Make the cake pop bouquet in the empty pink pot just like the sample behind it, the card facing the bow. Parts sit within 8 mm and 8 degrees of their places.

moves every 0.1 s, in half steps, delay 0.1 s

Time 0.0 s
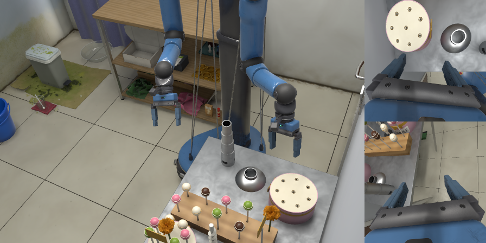C546 R451781520497574433404516523094e462750638 L564782475499593462430527566094e545750572

hold
R499500510503502501500
R497500524508504502500
R495502544515506503500
R493504561522510502500
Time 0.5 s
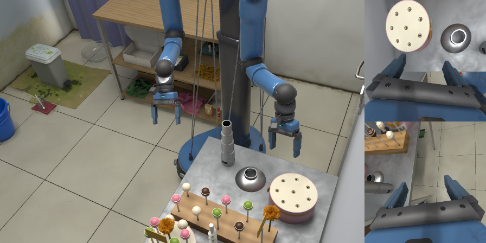C546 R450781526494578438404513526094e463750641 L564783475499593462430527566094e545750572

R494504572526512502500
R494502576527512503500
R495502574527512503500
R497502568524510503500
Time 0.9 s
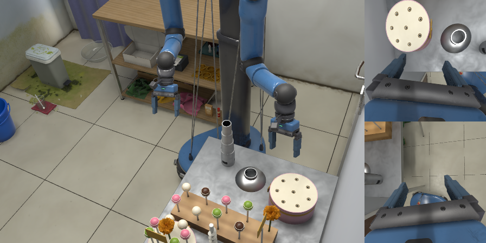C546 R449782542487588455407505537094e463749646 L564782475499593462430527566094e545750572

R496502555519508501500
R498502538514506501500
R500502521510504501500
hold
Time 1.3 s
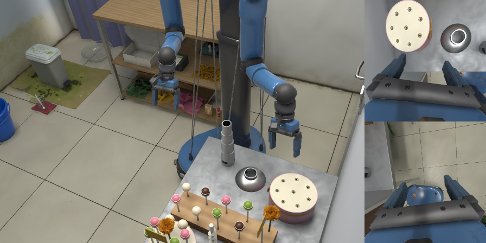C546 R449782551484593465409500541094e463749648 L564782475499593462430527566094e545750572

hold
hold
B500499501
B501497505
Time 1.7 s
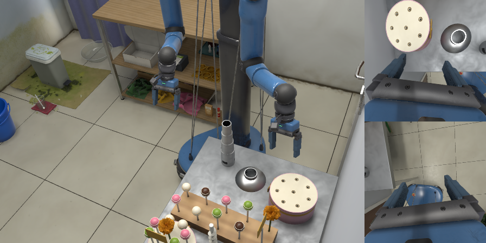C546 R449783551484593466409500541094e463749648 L564783475499593462430527566094e545750572

B502493511
B503490516
R497500502 B504487521
B505484525
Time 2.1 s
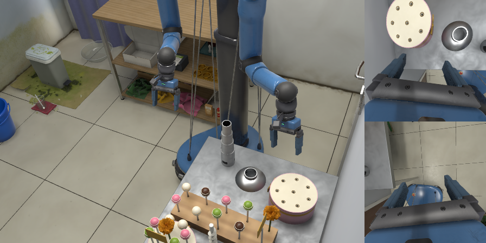C546 R448782549486593465407500537094e457749647 L567783479501593462427526563094e543750575

B506480530
B507477535
B509475541
B510472545
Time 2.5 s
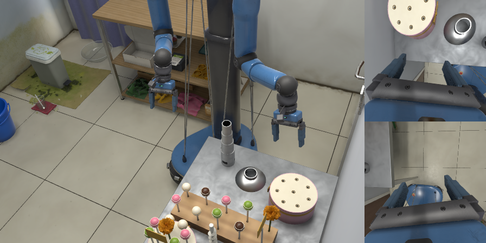C546 R446782546490593464404500527094e445749644 L572782489505593462421527555094e538750581

B510469549
B511467553
B513465557
B514462560
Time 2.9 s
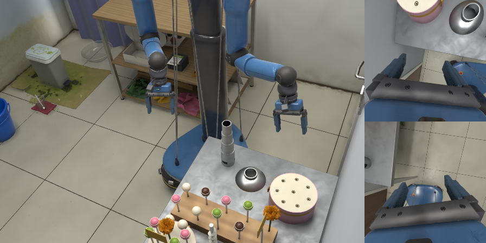C546 R444782540496593463401500511094e427749636 L577782504511593464413527541094e529750590

R499500498 B514460564
B515458567
B516456571
B516455574
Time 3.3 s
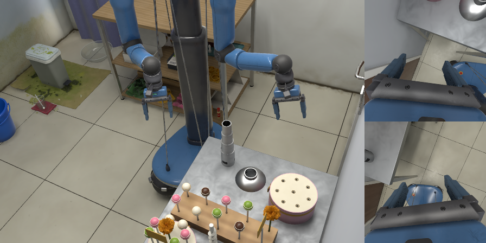C546 R442782532504593463400500490094e406749623 L580782524518593467406527522094e515750599

B517454576
B518452577
B518450579
B518450581
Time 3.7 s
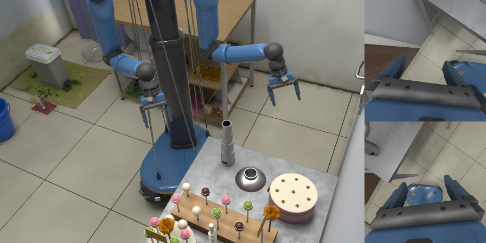C546 R443782523512593464406500467094e386749603 L579782548526593472404526499094e498750605

B519449583
B520448583
B520448584
B520448585
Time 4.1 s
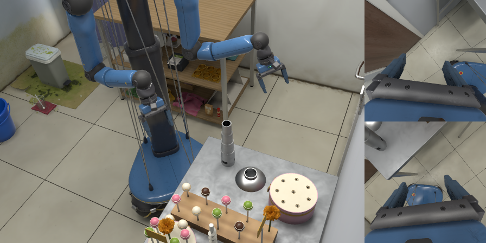C546 R445782514521593469417500444094e370749576 L570782573532592479407527475094e478750607

B520448585
B519448584
B519449583
B519449583
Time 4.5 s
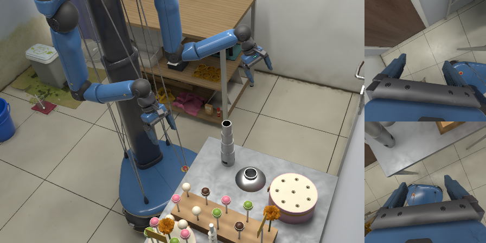C546 R451782505528593475435500424094e362749546 L556782595536592488417527452094e458750604

B519449582
B518450580
B518452578
B517453576
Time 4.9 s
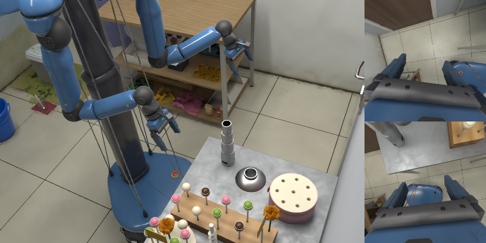C546 R458782498534593483456500410094e362749516 L538782611538592498431527432094e440750596

B517454574
B516456571
B515458568
B514460565
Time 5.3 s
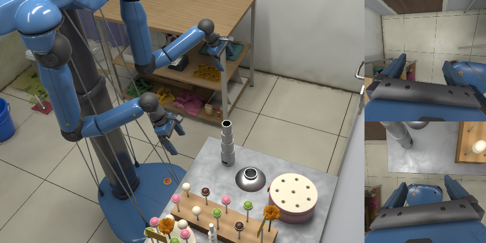C546 R465782494536593491476500403094e368749490 L518782622537592506448527419094e427750585

B513462561
B512464557
B511467554
B511469550
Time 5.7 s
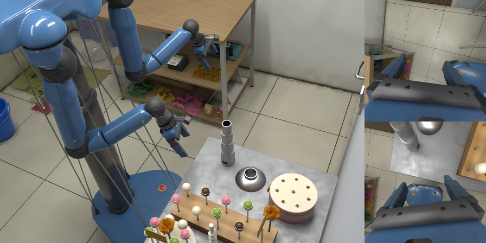C546 R472782492537593498494500400094e376749471 L501782627536592513463527411094e418750575

B510472545
B508474540
B507478536
B506480532
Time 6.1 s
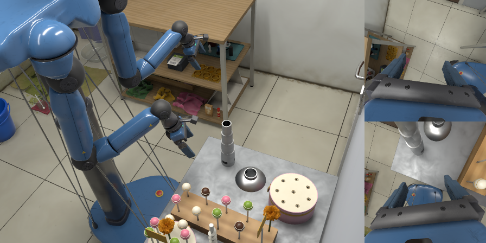C546 R477783491537593503507500400094e385749458 L489782629534593517475527407094e412750566

B505483527
B504486521
B503490516
B502493511
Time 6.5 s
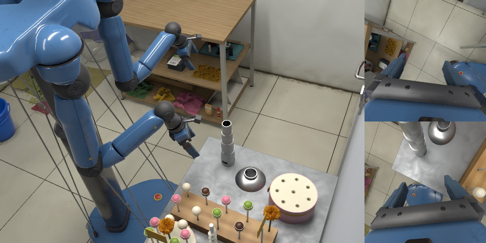C546 R480782491537593505514500401094e390749451 L482782629532592520481527405094e410750561

B501496506
hold
hold
hold
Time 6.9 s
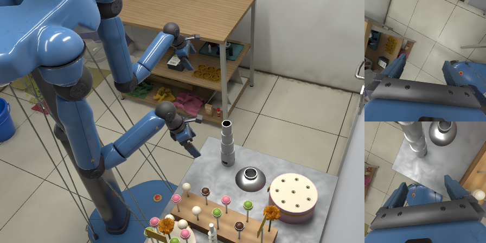C546 R480782491537593506515500401094e391749450 L481782629532593520482527405094e410750561

hold
hold
R490502478501508497460
R479502454503516494460
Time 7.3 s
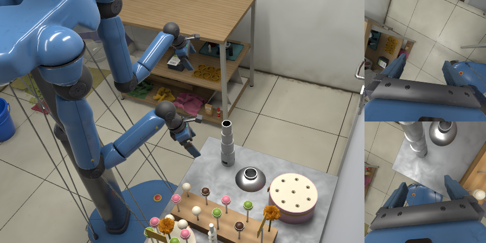C546 R479783489538592505513500401094e389749449 L481783629532593520482527405094e410750561

R468506431503524489460
R460508412502530487500
R456506405499532487461
R459504406497534486500
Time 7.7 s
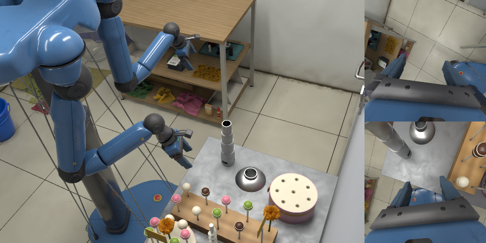C546 R471784471546589498492502400057e370743444 L480782629532593520482527405094e410750561

R463506413495532487500
R470508421496530489500
R482512443495522491500
R495516466495512496500
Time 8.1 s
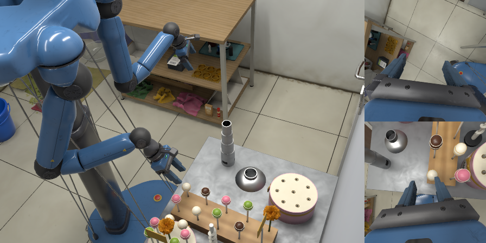C546 R465786455552584485471501404047e356737446 L480782629532593520482527405094e410750561

R502512483499506498500
R503506494
hold
hold
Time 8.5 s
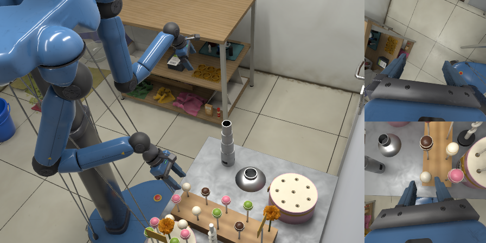C546 R465788453552584483468501405047e356737448 L481782629532593520482527405094e410750561

hold
R510508497498500501497
R518520492498500501496
R522530490
R523534492
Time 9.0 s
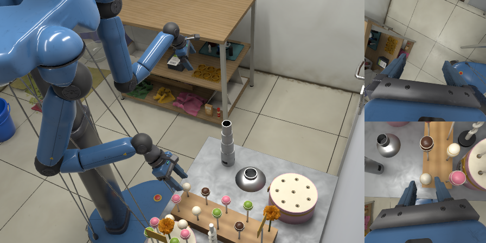C546 R468791451551584482468500405047e359739450 L480782629532593520482527405094e410750561

R518528495500500500497
R510518494
R505508497500500500497
hold
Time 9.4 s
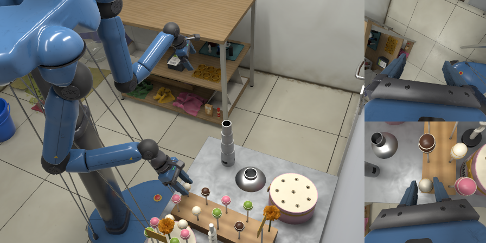C546 R471796450551584482468500405038e362740452 L481782629532593520482527405094e410750561

R498500501500500500497
hold
R500500500500500500497
hold
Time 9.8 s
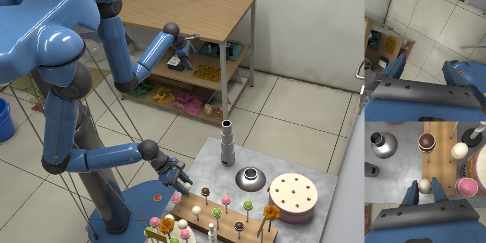C546 R471796450551584482468500405034e362740452 L481782629532593520482527405094e410750561

R500500500500500500497
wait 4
R500500500500500500497
R500500500500500500496
R500500500500500500508
hold
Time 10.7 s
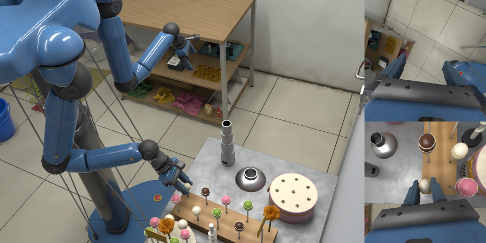C546 R471796450551584482468499405029e362740452 L481782629532593520482527405094e410750561

R500500500500500500508
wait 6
R500478500
R500452500
R500426500
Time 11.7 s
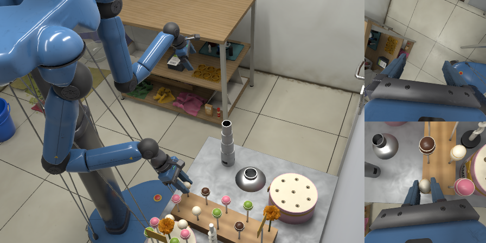C546 R471791450551584482468500405029e361740452 L481782629532593520482527405094e410750561

R502412499
R509416500500504500500
R521432500
R547450502500504500500
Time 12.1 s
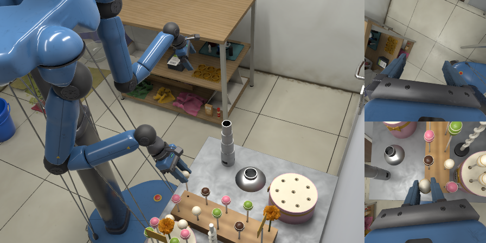C546 R473774450551584481467500406029e366742452 L480782629532593520482527405094e410750561

R571466504500506500500
R591482504500506500500
R600492504500506500500
R602496503500508500500
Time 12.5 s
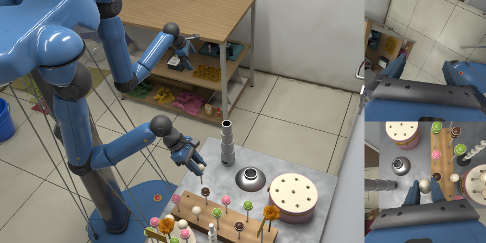C546 R492769451550584479462500407029e388749455 L481782629532593520482527405094e410750561

R602496503500508500500
R603494504500508500500
R601492505500508500500
R600492504502508499500
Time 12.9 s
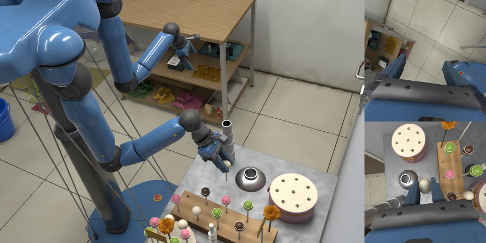C546 R515768452548584476456499410029e413749458 L481782629532593520482527405094e410750561

R602492503502508499500
R602494503500508500500
R601496505499508498500
R601496505501508497500
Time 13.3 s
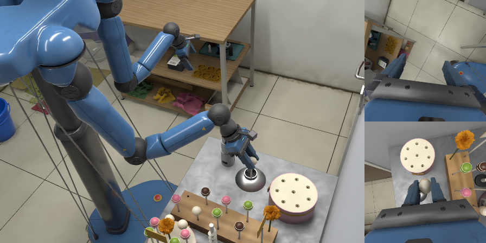C546 R538767453546584473451500413029e435744460 L481782629532593520482527405094e410750561

R600496504500508500500
R593500503500508500500
R580506504502508499500
R552516503
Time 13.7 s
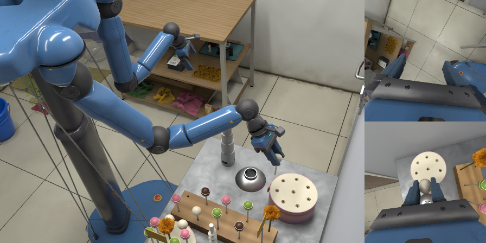C546 R558767453544585471445500416029e454733462 L481783629532593520482527405094e410750561

R525520500
R506516499499500498500
R500508500
hold
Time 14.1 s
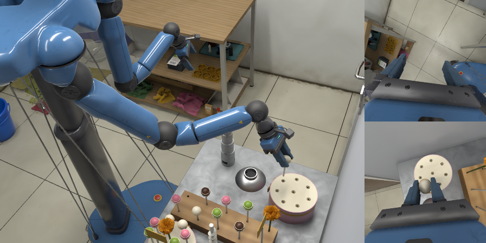C546 R562770453545584470445500417029e457731462 L481782629532593520482527405094e410750561

hold
hold
R500508500
R502520499
R502538499
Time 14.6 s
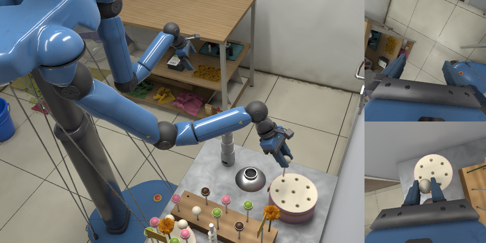C546 R562772454545584470445500417029e457732462 L481783629532593520482527405094e410750561

R500548500
R500538500
R500520500
hold
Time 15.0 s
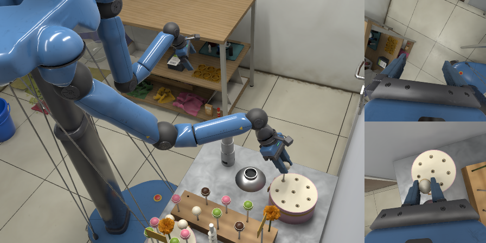C546 R562781453545584470445500417029e456732462 L481782629532593520482527405094e410750561

hold
hold
hold
R500514500
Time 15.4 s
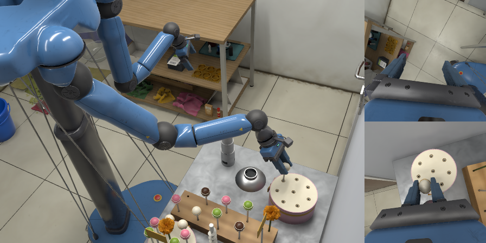C546 R562781453545584470445500417029e456732462 L481782629532593520482527405094e410750561

R500530500
R500530500
R498522501
R498510501
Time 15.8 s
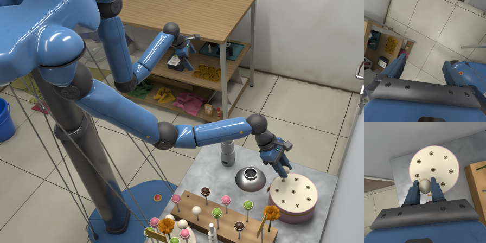C546 R562787453545584470444500417029e456732462 L481783629532593520482527405094e410750561

hold
hold
R500500500500500500518
hold
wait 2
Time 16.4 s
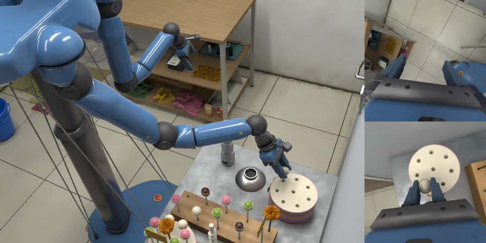C546 R562787453545584470445500417029e456732462 L481782629532593520482527405094e410750561

hold
hold
hold
hold
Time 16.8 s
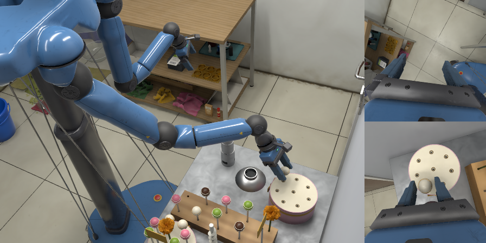C546 R562787453545584470445500417047e456732462 L481782629532593520482527405094e410750561

hold
hold
R490482506
R477462513501502502500
R459450513504506500500
